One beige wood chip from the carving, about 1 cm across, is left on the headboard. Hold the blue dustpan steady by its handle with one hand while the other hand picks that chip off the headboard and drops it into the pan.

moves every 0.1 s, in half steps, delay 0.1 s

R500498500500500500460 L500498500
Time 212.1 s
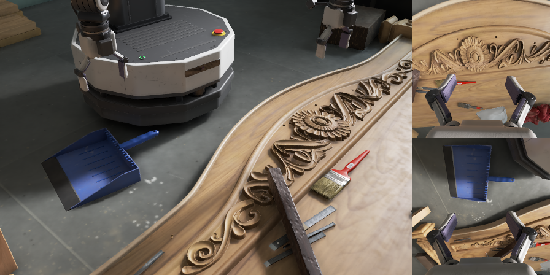C536 R436623477500600500578500562096e424497449 L591623520500600500578500562096e572497545

R500502502504506501460
R501506506508514501460
R501508508513522502474
R501510506513526504500
R499512506515526503500
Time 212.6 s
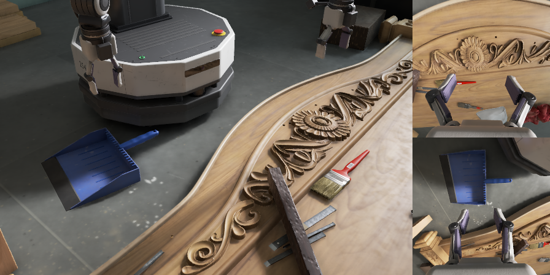C536 R437625478499600507585497552052e425497448 L591623520500600500578500562096e572497545

R499512508515528503500
R500512510515532503500
R500512510515532503500
R499512508515532503500
R500512510513532504500
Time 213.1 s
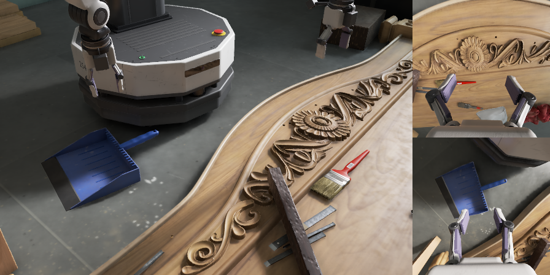C536 R437628480500598521596495526052e425500448 L591623520500600500578500562096e572497545

R502514510513534502500
R502514512513534502500
R502514512511534502500
R502514514510534500500
R502516514510534500500
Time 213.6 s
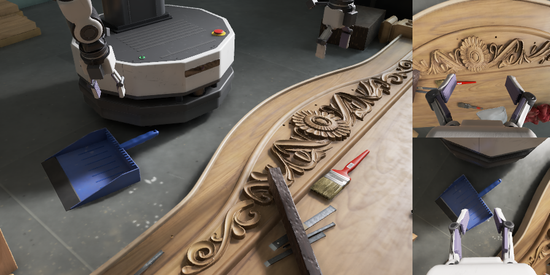C536 R437632482506595531600496494052e423505447 L591623520500600500578500562096e572497545

R502516514508534501500
R502516514508534501500
R503516516506534501500
R503516516504534501500
R503516516502536502500
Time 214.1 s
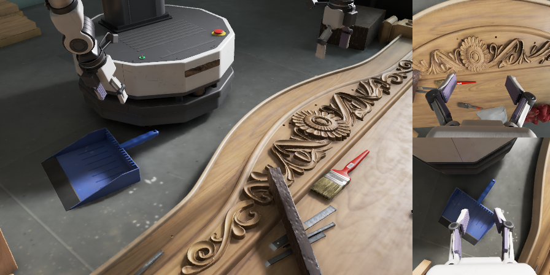C536 R438637485516592536593499463052e420511446 L591623520500600500578500562096e572497545

R501516516500536502500
R499516516498536502500
R500516514498536502500
R500516514499536504500
R500514512499534504500
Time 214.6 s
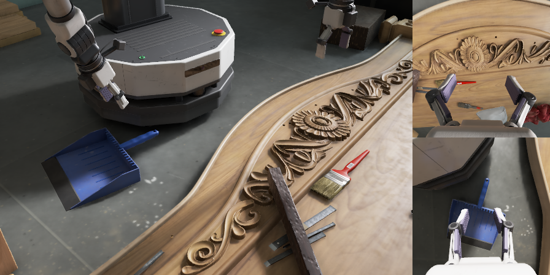C536 R438642489525592530576501435052e420518445 L591623520500600500578500562096e572497545

R498512513497532505500
R498510513494528503500
R500506510494524501500
R499504508496518501500
R501500506498510500500
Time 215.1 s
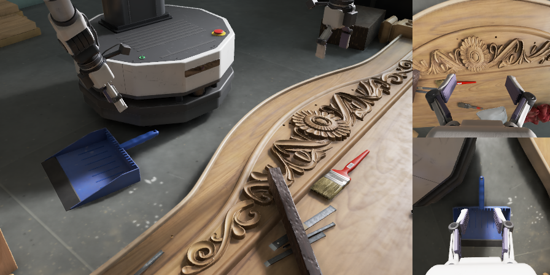C536 R438645492529594520556500417052e422524445 L591623520500600500578500562096e572497545

hold
hold
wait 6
R500502502
R500508502e502510500 Le500504502
R500514500e500516500 L500498502e499504504
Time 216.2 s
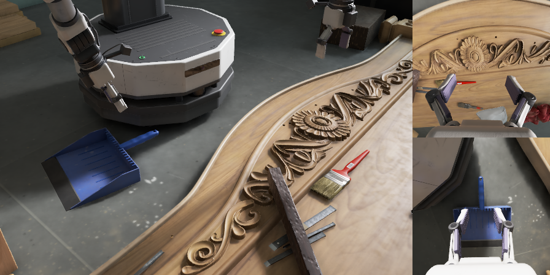C536 R438646493529594518554500416052e423526446 L591623520500600500578500562096e572497545

R500520500e498522500 Le497504505
R500526500e500528500 Le495506505
R498532500e502534500 Le495508507
R500536500e504536501 Le493506507
R500538500e504540499 L500496500e494508509
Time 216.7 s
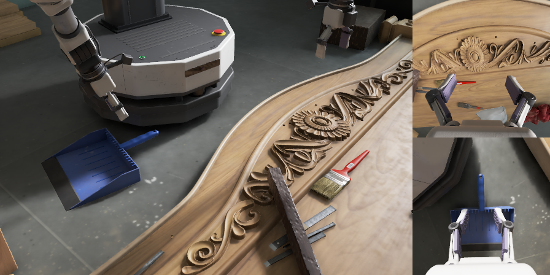C536 R438653492529594518554500416052e423532446 L591623520500600500578500562096e571497547

R500540500e502542500 Le492510510
R500540500e502542500 Le492510510
R500538502e502540500 Le492512510
R500538502e500540500 Le492512510
R500534500e498536500 L500500500e492514512
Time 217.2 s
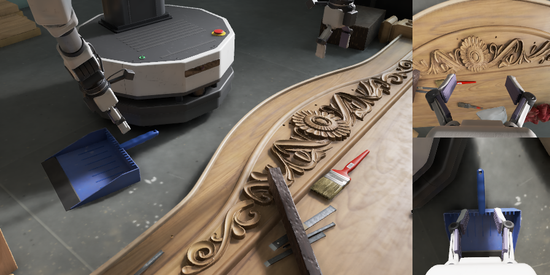C536 R438665493529594518554500416052e424543446 L591623520500600500578500562096e568499549

R500530500e498532500 Le494512509
R500524500e500526500 Le495510507
R500520500e502522500 Le497510505
R498516500e502518500
Re500510498 L500500502
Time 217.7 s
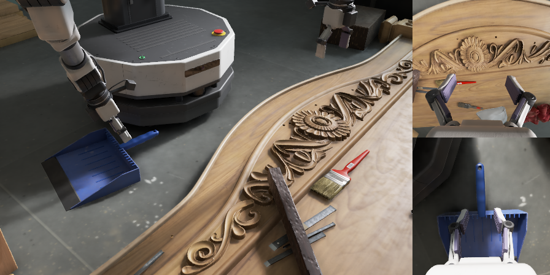C536 R438672492529594518554500416052e423551446 L591623520500600500578500562096e566501552

R500502500
hold
L500500500
hold
hold
R505516505
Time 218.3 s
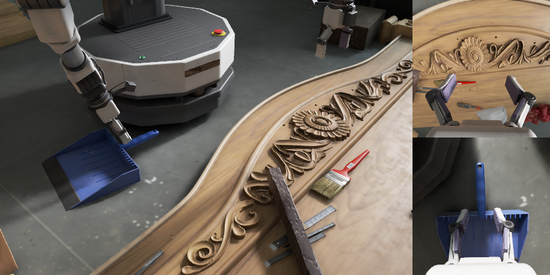C536 R438673492529594518554500416052e423552446 L591623520500600500578500562096e566501552

R512536508
R518554511
R520560513
R516550511500500500500
R512532508
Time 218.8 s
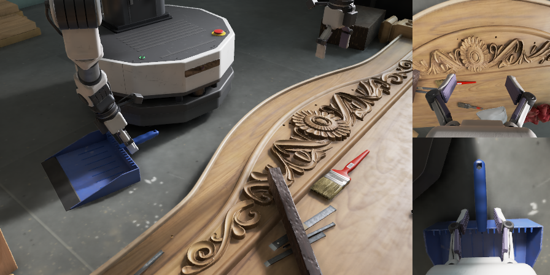C536 R442685495529594519554500416052e437563449 L591623520500600500578500562096e566501552

R507514505
R502504502
hold
R500498500500500500460
R500498500500500500460
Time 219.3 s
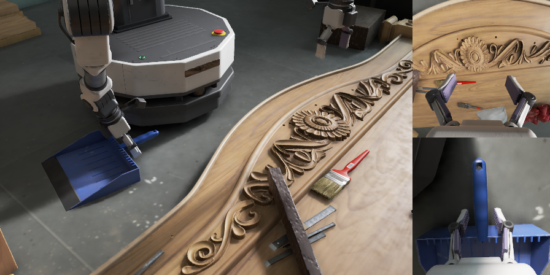C536 R443688496529594519554500416051e441568451 L591623520500600500578500562096e566501552

R500498500500500500460
R500500500500500500475
R500500500
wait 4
R503490495 L489502498498500502460
R508478488 L479506496495500505500
